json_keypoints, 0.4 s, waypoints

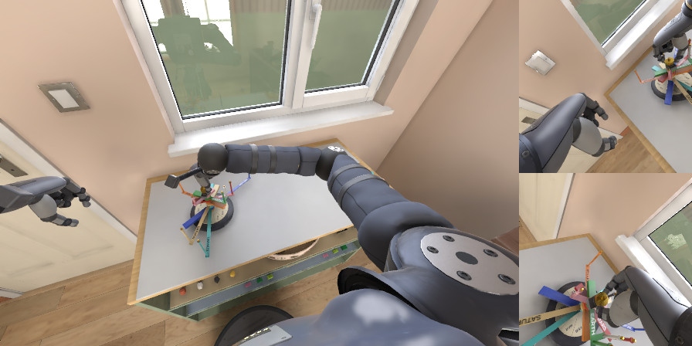R 544 -31 159, 0 0 -100, 97 25 0, 10, tips 14 29 124, 15 65 125, 6 44 64, -9 41 58, -21 40 52. L 501 252 270, 2 -1 -100, -94 33 -2, 20, tips 15 -22 125, 15 -72 126, 6 -43 74, -10 -40 66, -21 -39 60. Base. Head -26 46. Camera 122 -36 623, 63 -30 -72, -43 -90 0
{"right": {"points": [544.9, -31.1, 279.4, 529.7, -34.9, 159.5, 558.9, -27.3, 159.4], "thumb": [13.9, 29.2, 124.0], "index": [15.2, 65.2, 124.6], "middle": [6.4, 43.6, 64.3], "ring": [-9.5, 41.0, 57.7], "little": [-21.3, 40.3, 52.0]}, "left": {"points": [498.1, 252.7, 390.3, 481.7, 258.3, 269.8, 519.4, 244.9, 270.7], "thumb": [14.7, -22.4, 124.7], "index": [15.2, -71.8, 126.1], "middle": [5.9, -43.2, 73.6], "ring": [-9.7, -40.3, 65.7], "little": [-21.1, -39.0, 59.5]}, "base": [0.0, 0.0, 0.000], "head": [-0.449, 0.801]}

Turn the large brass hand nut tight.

{"right": {"points": [544.1, -28.7, 279.7, 528.6, -30.8, 159.6, 560.9, -27.2, 159.8], "thumb": [14.4, 27.3, 124.1], "index": [15.1, 68.4, 124.5], "middle": [6.4, 43.6, 65.3], "ring": [-9.5, 41.0, 58.6], "little": [-21.0, 40.3, 52.4]}, "left": {"points": [498.3, 253.5, 389.8, 481.7, 259.0, 269.4, 519.6, 245.6, 270.3], "thumb": [14.8, -21.7, 124.7], "index": [15.0, -72.0, 126.0], "middle": [5.8, -43.4, 73.9], "ring": [-9.7, -40.3, 65.4], "little": [-21.8, -39.1, 59.2]}, "base": [0.0, 0.0, 0.001], "head": [-0.452, 0.801]}
